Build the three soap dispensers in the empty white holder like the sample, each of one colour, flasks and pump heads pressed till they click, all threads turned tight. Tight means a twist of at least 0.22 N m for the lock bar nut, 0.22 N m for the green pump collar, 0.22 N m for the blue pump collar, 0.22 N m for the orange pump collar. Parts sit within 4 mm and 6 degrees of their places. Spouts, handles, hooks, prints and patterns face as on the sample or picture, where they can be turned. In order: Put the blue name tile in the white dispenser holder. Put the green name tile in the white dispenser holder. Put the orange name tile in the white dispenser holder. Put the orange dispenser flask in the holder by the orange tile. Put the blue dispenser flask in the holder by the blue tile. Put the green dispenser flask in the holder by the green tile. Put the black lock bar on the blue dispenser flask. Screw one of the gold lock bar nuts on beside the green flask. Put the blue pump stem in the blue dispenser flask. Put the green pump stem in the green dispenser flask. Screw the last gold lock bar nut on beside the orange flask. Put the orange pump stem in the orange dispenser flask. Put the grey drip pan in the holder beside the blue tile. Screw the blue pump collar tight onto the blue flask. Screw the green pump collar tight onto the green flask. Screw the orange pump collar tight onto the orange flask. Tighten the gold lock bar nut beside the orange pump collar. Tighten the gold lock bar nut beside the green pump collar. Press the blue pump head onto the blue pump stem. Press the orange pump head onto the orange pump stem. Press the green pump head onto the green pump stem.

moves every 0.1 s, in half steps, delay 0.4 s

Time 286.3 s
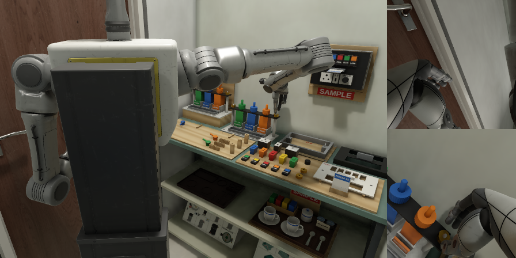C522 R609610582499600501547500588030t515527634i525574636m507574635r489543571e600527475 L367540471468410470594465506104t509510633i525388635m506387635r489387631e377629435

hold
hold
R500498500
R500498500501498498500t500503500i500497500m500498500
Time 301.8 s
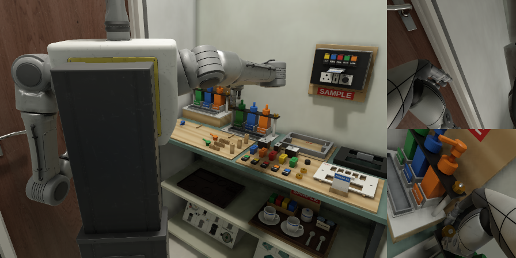C522 R558615623500600500513500599018t516534633i526568636m507569635r489544570e578550512 L367541471468410470594465506104t509510633i525388635m506387635r489387631e377629434

R496496498501546498500t501509498i499495499m499496499r500500501
R496494498t500500499i499501500m500501500r500500502
R499494497498498499500t500500499i499501500
R499496497498484499500t500500499i499501499m500501499
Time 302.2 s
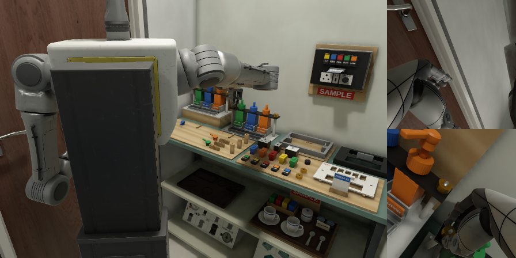C522 R558615623499600500567500574017t516534634i527567635m506567635r489544566e569555519 L367541471468410470593465506104t509510633i525388635m506387635r489387631e377629434

R497496496500450500500i499501500
R497496496500416500500t500499500i499503500m500503500e549474461
R500496496500398500500t499495501i499505500m500505500r500500501
R500496496502402501500t499497501i500498500m501501500r500500504
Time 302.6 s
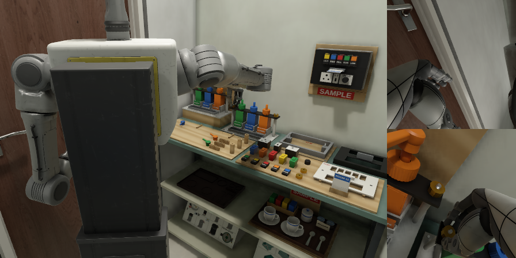C522 R558615623500600500576500565021t516532633i526569636m506569635r489544567e567555520 L367541471468410470594465506104t509510633i525388635m506387635r489387631e377629434

R499496497504434502500t500508499i500493499m501495499
R499498497502470501500t503532489i498481495m500483494r500501500
R499498497500490500500t500502500i500500499m500499500r500500501
R499498497500496500500t501512497i499492498m500495499r500499500
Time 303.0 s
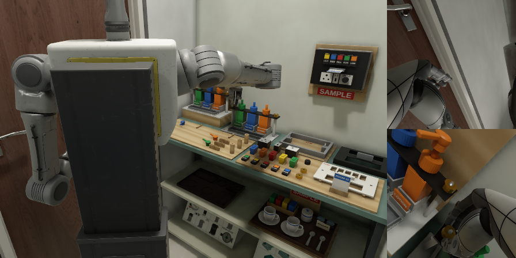C522 R558615623501600499532501595025t515530633i525572636m506572635r489544567e576551514 L367541471468410470594465506104t509510633i525388635m506387635r489387631e377629434

R499498497501502503500t503532487i498482494m499486494r500500498
R499498497502510501500t507548473i496472488m499476488r500500497
R496498498500534500500t506547473i496474488r500500497
R496498498498560499500t506544477i495475490m498478490r500500497
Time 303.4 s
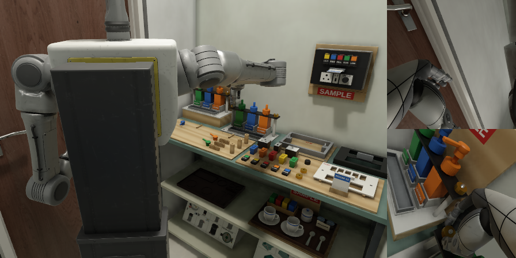C522 R558615623500600500501500600020t516533634i525569635m507570635r489544570e578548512 L367541471468410470594465506104t509510633i525388635m506387635r489387631e377629434

R492498498500572500500t505539481i493480492m494480491r500500497
R494498499500574500500t504533486i491486495m493483493r500500497e464518533
R496498500500574500500t503525491i493488496m496487495r500501497
R498498499500570500500t502516495i497492497m499492497
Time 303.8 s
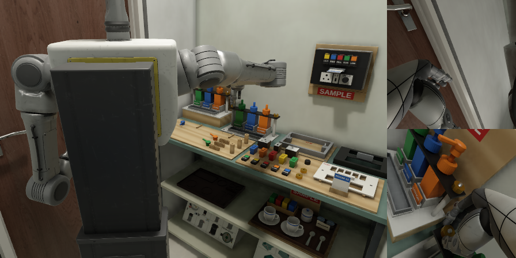C522 R559615623500600501512500599017t516534633i530566635m512569635r489544568e578550512 L367540471468410470594465506104t509510633i525388635m506387635r489387631e377629434

R499496497498546499500t501506498i501496499m502498499r500500501
Rt500501500i502499500m502501500
R497496496501498498500t500501500i502500500m501501500
R497496496501484498500t500501500m501501500
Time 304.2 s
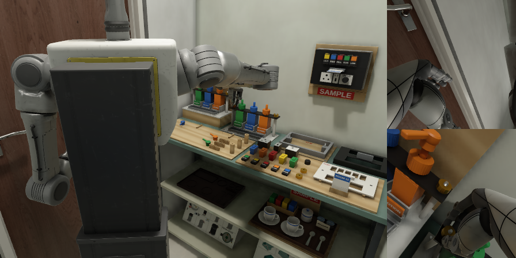C522 R558615623499600501562500579017t516534634i526567635m506568635r489544564e571554518 L367541471468410470593465506104t509510633i525388635m506387635r489387631e377629434

R499496497500450500500t500500499i500501499
R498498499500416500500t500498499i500502499m501503499e546476462
R498498495500400500500t499494499i499507499m500506499r500500502
R500496496502404501500t500498500i497499500m498501500r500500506
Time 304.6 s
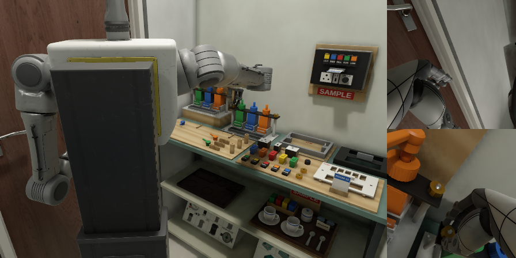C522 R558615623500600501575500567021t515532634i529568636m508570635r489544565e568555520 L367541471468410470594465506104t509510633i525388635m506387635r489387631e377629434

R499494497502434501500t502519495i495490498m497489498r500500505
R498496499502468501500t505541484i495478494m497478493r500501500
Rt499496501i499502500m500502500r500500502
Rt501516495i498491497m500494498r500499500
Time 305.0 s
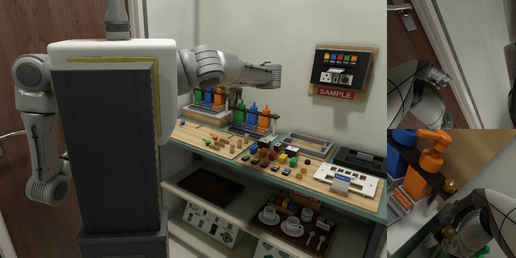C522 R558615623501600499532500595026t515530633i529570635m509573634r489544565e576551514 L367540471468410470594465506104t509510633i525388635m506387635r489387631e377629434

Rt504535484i497481493m500484493r500500498
R499498497500510500500t507549472i496472488m499476488r500500497
R498498499500534500500t506547472r500500497
R498498499500558500500t506548472i495472488m499476488r500500497
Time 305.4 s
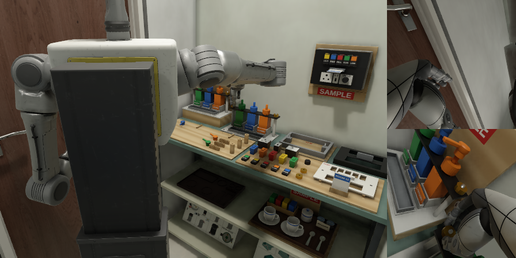C522 R558615623500600500501500600018t516534633i526568635m506569634r489544569e578548512 L367541471468410470594465506104t509510633i525388635m506387635r489387631e377629434

R498498499500572500500t506546474i496473489m499477489e473520524
R498498499500574500500t505543477i496475490m499478490r500501497
R498498499500574500500t504538482i495480492m499482492r500501497
R498498499500570500500t502527489i496486495m499487495r500500498
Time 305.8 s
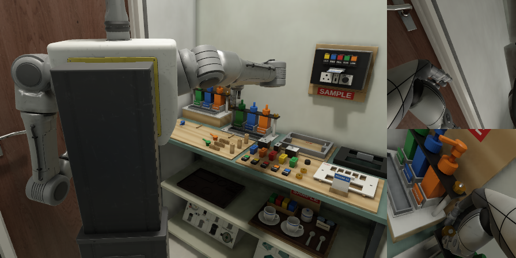C522 R558615623500600500518500598017t516535633i525568635m507569634r489544567e577551513 L367541471468410470594465506104t509510633i525388635m506387635r489387631e377629434

R499496497498546499500t500510497i499495498m500496498r500500501
R499496497498518499500t500500499i501500500m501501500r500499502
R499496497498498499500t500500499i501501500
R499496497500484500500m500501500
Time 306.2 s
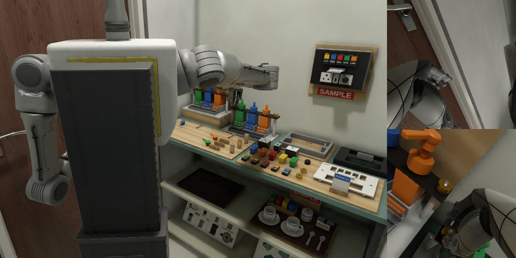C522 R558615623499600501567500575017t516535633i527567635m506568634r489545563e569555519 L367541471468410470593465506104t509510633i525388635m506387635r489387631e377629435

R499496497500450500500t500501500i499501500m500501500e530484478
R497496496500416500500t500498500i499503500m500503500
R498496495500400500500t499495501i499506500m500506500r500500502
R500496496502404501500t499496501i498500500m500499500r500500507
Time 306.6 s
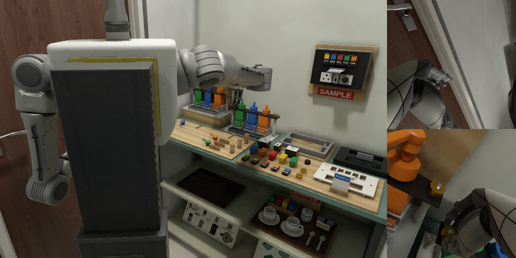C522 R558615623500600500574500567021t516532633i528568635m507570635r489544564e568555520 L367541471468410470594465506104t509510633i525388635m506387635r489387631e377629434

R501496498504436502500i499500500m500496500
R498498499504470502500i499500500m500496501e504486500
R496498498502488501500i500501500m500496500
Rt501510498i499495499m499496499
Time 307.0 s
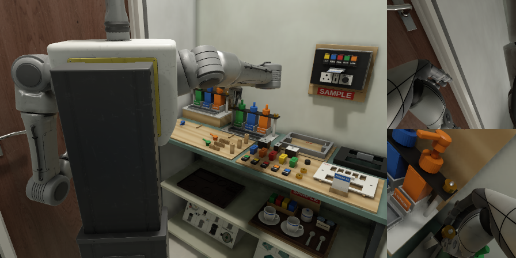C522 R558615623500600499532501595026t515530633i527571635m507573635r489544565e576551514 L367541471468410470594465506104t509510633i525388635m506387635r489387631e377629435

R499498497500502500500t503531490i498484495m499487494r500500497
R499498497500510500500t506547476i497475490m498478488
R497496496500534500500t506546475i497476490m499476487r500500497
R499496497500560500500t506545475r500500497
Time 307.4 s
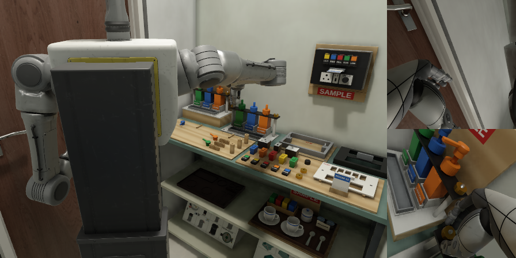C522 R558615623500600501501499600028t515527634i526572635m507571636r489544571e578548512 L367541471468410470594465506104t509510633i525388635m506387635r489387631e377629434

R498496499500572500500t506545474i495476489m502477488r500500497
R500496500500570500500t505543475r500500497
R500496500500544500500t504540478i494479491m502479489r500501497
Rt504537482i495482493m499483492r500501497
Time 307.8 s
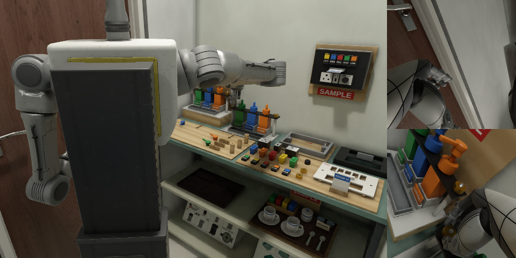C522 R558615623500600500512500599015t516536632i527567634m503567634r489544569e578549512 L367541471468410470594465506104t509510633i525388635m506387635r489387631e377629434

R496496498t502531486i496485494m498486493r500501497
Rt502528488i497486495m498488494r500501497
R498498499498508499500t501523491i497488496m499489495
R498498499498534499500t501522492i497489496m500490496r500501498
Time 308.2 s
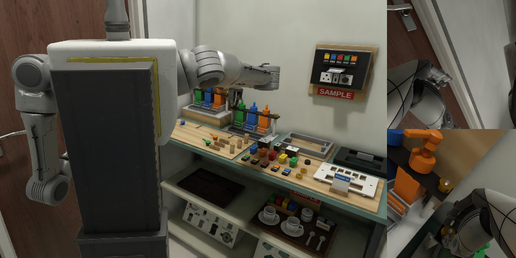C522 R559615623499600501555500584017t516534633i526567634m508568634r489544564e573553516 L367541471468410470594465506104t509510633i525388635m506387635r489387631e377629435

R496496498500554500500t501517494i498491497m500492497r500501499e460510535
R496496498501542498500t500507498i499497499m500497499r500500501
Rt500500499i500501500m500499499
R501494494500500500500t500499500i500502500r500499501
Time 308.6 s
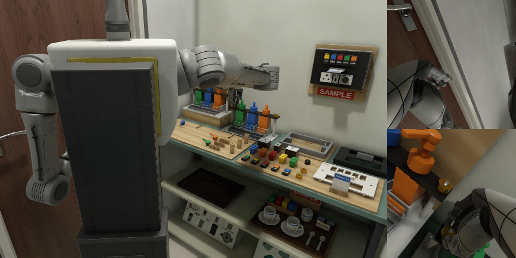C522 R558615623499600500556500583018t516534633i526567634m507568634r489545561e572554517 L367541471468410470594465506104t509510633i525388635m506387635r489387631e377629434

R501496494500484500500i500502500m500499499
R500498496500450500500t500499500i500501500m499500499
R499498497500416500500t500498500i500503500m499502500
R497496496500400500500t500497500i500504500m500503500e544470465
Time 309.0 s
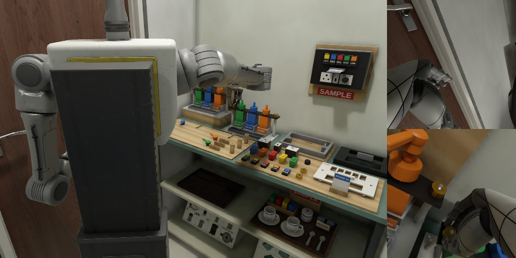C522 R558615624500600501576500565021t516533633i526568634m507571635r489546561e567555521 L367541471468410470593465506104t509510633i525388635m506387635r489387631e377629434

R498496495502402501500t500498501i499501501m500501501r500498510
R499494497502434501500t500501501i499498501m500498501
R498496499502470501500t500502501m500497501
R496498500502488501500t500503501i500495500m500496501
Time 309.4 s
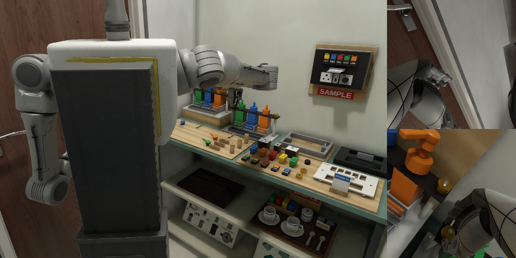C522 R559615623500600500550500587023t515531633i526570635m506571634r489545561e573553516 L367541471468410470594465506104t509510633i525388635m506387635r489387631e377629434

Rt501503500i500496500m500496500
R499498497500502500500t500499500i500499500m500499500
R499498497500510500500t502519494i499491497m500491496r500500498
R497498496500534500500t504537484i497482493m499482491r500500497
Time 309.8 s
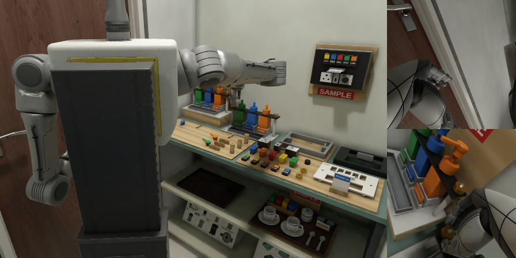C522 R559615623500600500503500600024t515530634i525571636m506571635r489543571e578548512 L367541471468410470594465506104t509510633i525388635m506387635r489387631e377629434

R497498496500558500500t504535485m499483492r500500497
R496496498500570500500t503530487i497484494m499485493r500500497
R498496499500576500500t503533485i497483493m500483492r500500497e464518533
R501496498501578498500t503533485m500481491r500500497
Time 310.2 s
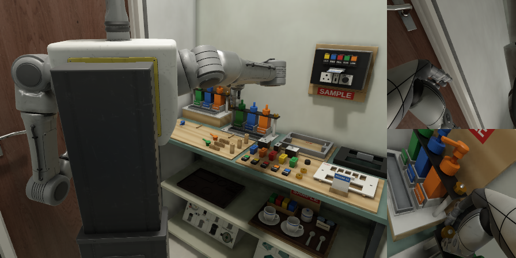C522 R559615623500600500504500600020t516532634i526568635m507569635r489543571e578548512 L367541471468410470594465506104t509510633i525388635m506387635r489387631e377629434

R502496496501570498500t502526489i497488495m500485493
R502496496498544499500t501510497i499496499m500495498r500500501
R503494495498518499500t500499500i500502501m499500500r500500502
R504494493498500499500t500499500
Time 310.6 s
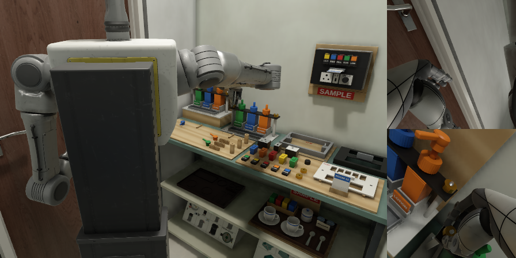C522 R558615623499600500556500583017t516535633i526566634m506569635r489543566e571553518 L367541471468410470593465506104t509510633i525388635m506387635r489387631e377629434

R504496493500484500500t500499500i500502500m499500500
R501498494500448500500i500501500
R499498497500422500500t500499500i499502500m500503500e543478467
R499496497500442500500t500498500i499502500
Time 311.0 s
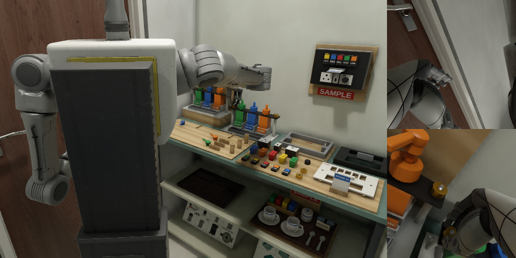C522 R558615624499600501576500565019t516533633i526567635m506571636r489543567e567555521 L367541471468410470593465506104t509510633i525388635m506387635r489387631e377629434

R497496496502476501500t500497500i499502499
hold
Rt500499500i500500499
R498496499500492500500t500499500i500501500m501500500r500500502
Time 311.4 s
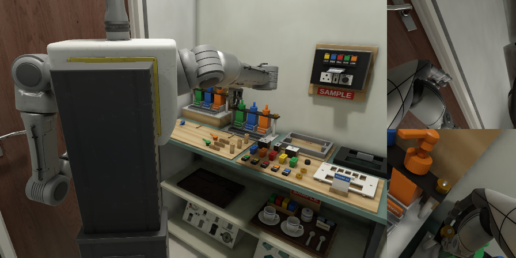C522 R559615623500600500552500585023t516532633i526570635m505572635r489543567e573552516 L367541471468410470594465506104t509510633i525388635m506387635r489387631e377629434

R499498497500456500500i500501501r500500503
R499498497500424500500t500499501i500502501m501498500r500500504
R500496496502442501500t500503501i500498501m501495500
R499494497502478501500i500496500m501495500
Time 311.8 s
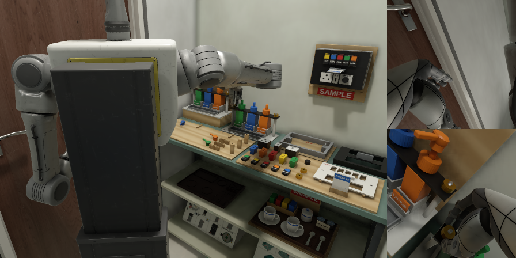C522 R558615623500600500543500590027t515529633i525572634m505574635r489543567e575551515 L367541471468410470594465506104t509510633i525388635m506387635r489387631e377629435

R496498498500494500500t501505500i500495500m500495500
Rt500501500i500499500m500499500
Rt501512496i499494498m500494497r500500498
R497498496502506501500t503527490i498488496m500487494r500500497
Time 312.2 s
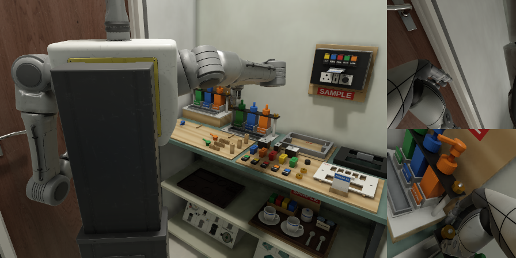C522 R559615623500600500505500600026t515530634i526572636m507571636r489543571e578548512 L367540471468410470594465506104t509510633i525388635m506387635r489387631e377629435

R497498496502524501500t504536483i497482493m499482491r500500497
R496496498500542500500t503532486i498485494m499483492r500500497
R496496498500552500500t503534485i498483494m499482492r500500497
R498496499500552500500t503527489i498486496m499485494e479514518
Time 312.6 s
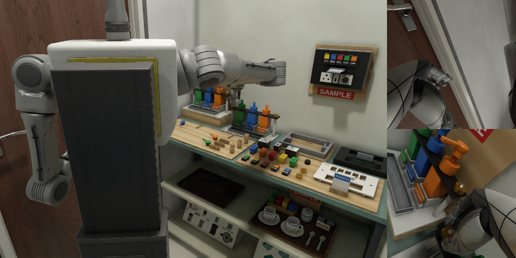C522 R559615623500600500504500600021t516532634i526570635m507569636r489543571e578548512 L367541471468410470594465506104t509510633i525388635m506387635r489387631e377629435

R498496499499534497500t501510497i498496499m499494498r500500501
R501494498499514497500t500499500i499503501m499499500r500500502
R502494496m500500499
R502496496500500500500i500503500
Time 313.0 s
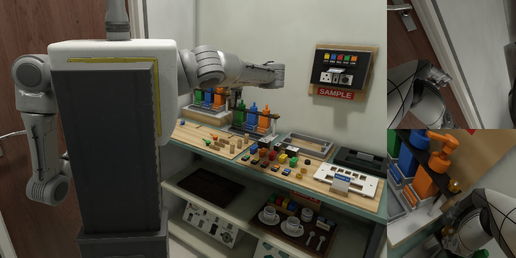C522 R558615623499600501534500594017t516535633i526567634m507570635r489543567e575552514 L367541471468410470594465506104t509510633i525388635m506387635r489387631e377629434

R499496497t500500499m500501500
Rt500498499i500503499m500503500
hold
Ri500502500
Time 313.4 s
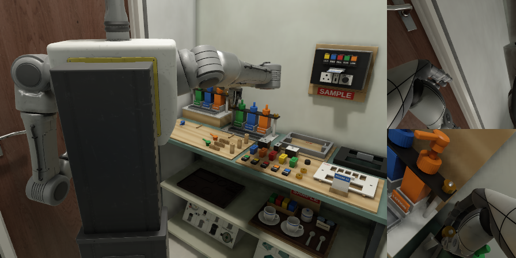C522 R558615623500600500544500590021t516532634i526569635m506571636r489543568e575552515 L367541471468410470594465506104t509510633i525388635m506387635r489387631e377629434

R497494496t500499500i500500501
R497478496500498500500t500498501i500500501m500501500r500500502
R495456497500494500500t499495501i500503500m500503500
R489432499500486500500t499495501i500505500m500504500r500500502
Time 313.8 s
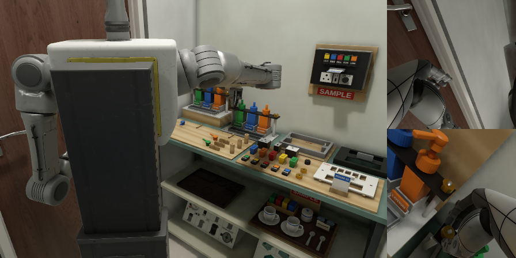C522 R559615623500600500544500590026t515531633i526572634m507573635r489543568e575552515 L367541471468410470594465506104t509510633i525388635m506387635r489387631e377629434

R480414498500480500500r500500502
R460408498500476500500t500497500e505452503
R438416500500474500500e497456510
R417434502500472500500t500499500e486468522
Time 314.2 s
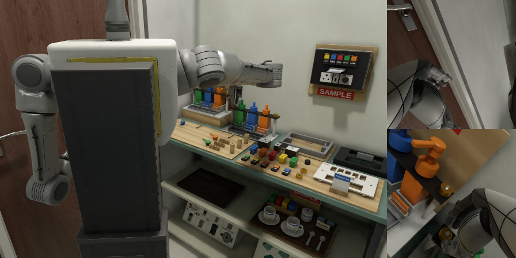C522 R558611623500600500542500591029t515528634i526573635m507574635r489543570e576550514 L367541471468410470594465506104t509510633i525388635m506387635r489387631e377629434

R403454502500472500500
R396474502500474500500
R392488502500474500500
R390500501500472500500
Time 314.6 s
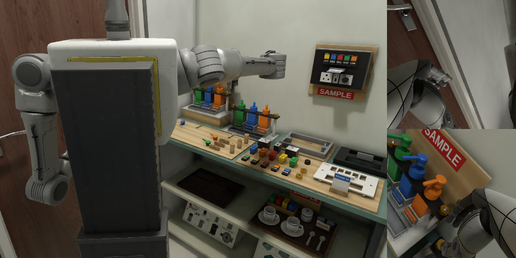C522 R550593623500600501526499597037t514524634i526577635m507577635r489543571e577540515 L367540471468410470594465506104t509510633i525388635m506387635r489387631e377628434

R391506504499472502500
R393518503499472502500e455514537
R396530502500474500500e455516532
R403544502500474500500
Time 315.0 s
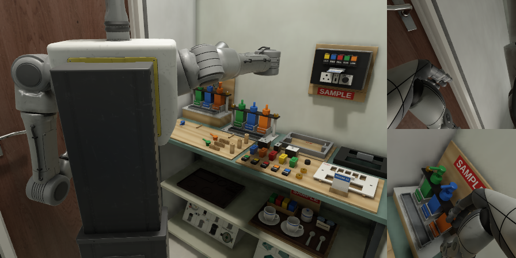C522 R529587624500600501506499600037t514524634i526578635m507578635r489543571e572539520 L367541471468410470594465506104t509510633i525388635m506387635r489387631e377629434

R410556501500472500500
R425572500502472501500
R436582499502474501500
R450592500502474501500
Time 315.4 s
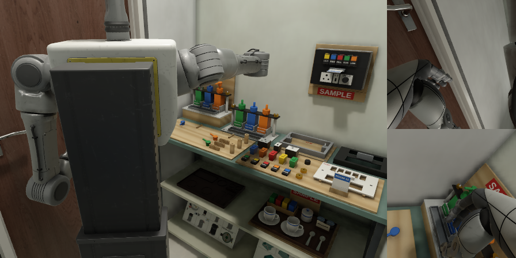C522 R503592625500600500483500598037t514524634i526578635m507578635r489543571e560543529 L367541471468410470593465506104t509510633i525388635m506387635r489387631e377629435

R462598499502474501500
R476594498502474501500
R488588498500476500500e469534503
R495570497500482500500e473524503
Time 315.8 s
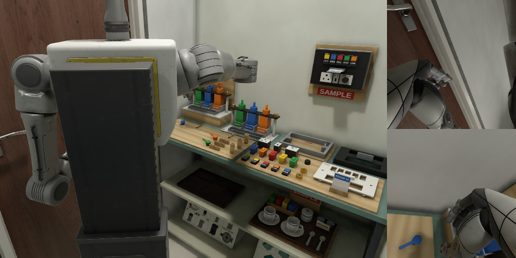C522 R487609625500600500463500593037t514524634i526578635m507578635r489543571e551553532 L367541471468410470593465506104t509510633i525388635m506387635r489387631e377629435

R496550498502488501500e478520502
R499528497502494501500
R501506498
hold
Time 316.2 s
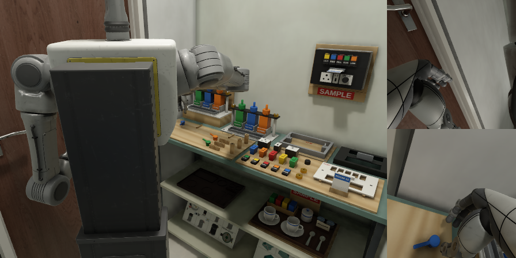C522 R483627625500600500447500585037t514524634i526578635m507578635r489543571e546560533 L367541471468410470593465506104t509510633i525388635m506387635r489387631e377629434

R499496497500500500500
hold
hold
hold
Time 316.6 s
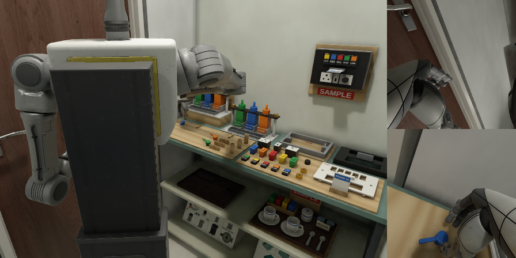C522 R482634625500600500443500582037t514524634i526578635m507578635r489543571e544563533 L367541471468410470594465506104t509510633i525388635m506387635r489387631e377628434

hold
hold
R500498496
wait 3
R503506499
R504516502
R502522501
R500524500t500501500i500499500m500499500
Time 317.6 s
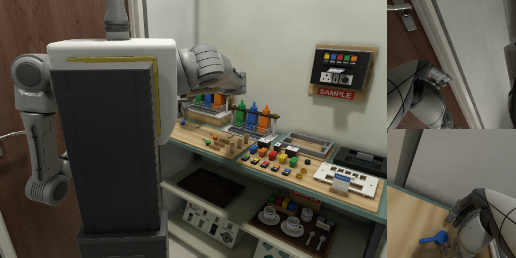C522 R482634625500600500443500582037t514524634i526578635m507578635r489543571e544563533 L367541471468410470594465506104t509510633i525388635m506387635r489387631e377629434

R499522497t501504500i500495500m500496500
R499518497
R499510497t501504500i500495500m500496500
Rt500503500i500495500m500496500
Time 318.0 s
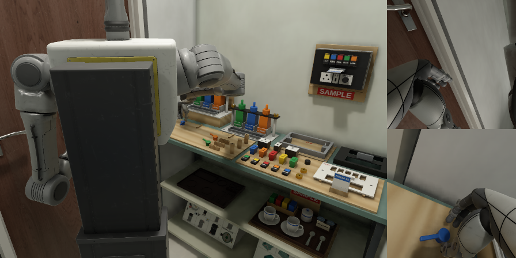C522 R483638626500600500443500582037t514524634i526578635m507578635r489543571e543564533 L367541471468410470593465506104t509510633i525388635m506387635r489387631e377629434

Rt500503500i500495500m500496500
Rt500503500i500495500m500496500
Rt501503500i500495500m500496500
Rt500499500i500501500m500496500
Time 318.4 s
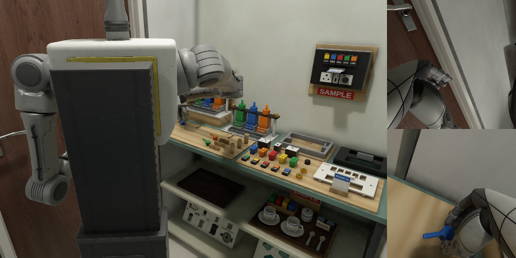C522 R483642626500600500443500582027t515529634i526571635m507572635r489543571e541566532 L367541471468410470593465506104t509510633i525388635m506387635r489387631e377629434

Ri500501500m500495500
Rt500502500i499497500m501500500
R499496497t501509499i499494499m500499499r500500499
R502480496t501511498i499493499m500499499r500500497
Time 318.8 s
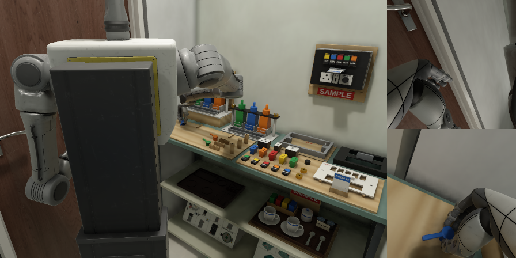C522 R483642626500600500443500582023t515529634i526568636m507568635r489543571e541566532 L367541471468410470593465506104t509510633i525388635m506387635r489387631e377629434

R509460496500502500500t501509498i500495499
R531442490500504500500t501509498i499494498m500497499r500500497
R555436482500508500500t501510497m500496498r500500497
R576442478500510500500t501511497i498492497m500495498r500500497e568462476
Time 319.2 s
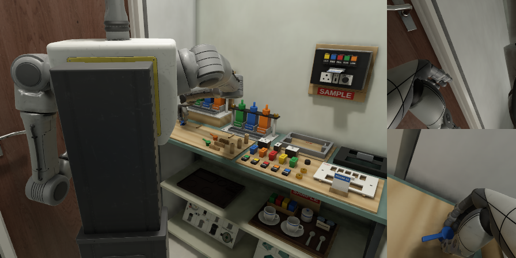C522 R483641626500600500443500582022t515529634i526567636m507568635r489543571e541566532 L367541471468410470593465506104t509510633i525388635m506387635r489387631e377629434

R589450476499510502500t501513497r500500497
R594452474497510501500t501514496i499491497m499495498r500501497
R596454475498510499500t501514496r500501497
R594454474500510500500t501514496r500501497
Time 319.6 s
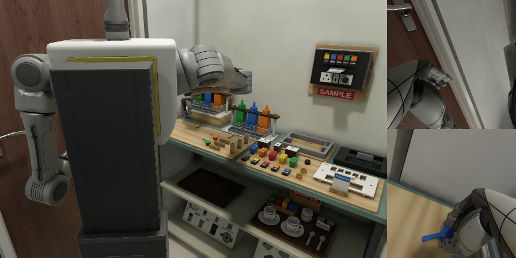C522 R494628623500600501447499585021t515530634i526567636m507567635r489543566e554559529 L367541471468410470594465506104t509510633i525388635m506387635r489387631e377629434

R594456474500510500500t501514496m500495498r500501497
R593454476498510499500t501514496
R591454475497510501500t501512497i498492498m500496499r500501499e544454465
R591454475500510500500t501510498i498493498m500497499r500502499
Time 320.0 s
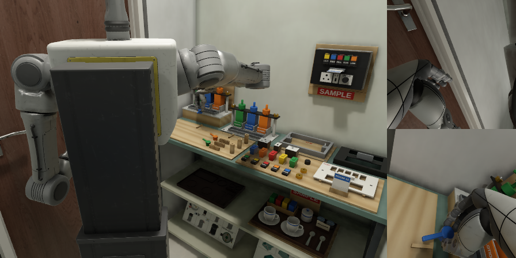C522 R512620619500600501453500588020t515531634i526567636m506567635r489544563e566553523 L367541471468410470594465506104t509510633i525388635m506387635r489387631e377628434

R591454475500510500500t501511498
R594454474498510499500t501511498
R594454474498510499500t501511497
R591454475500510500500t501511497i499492498
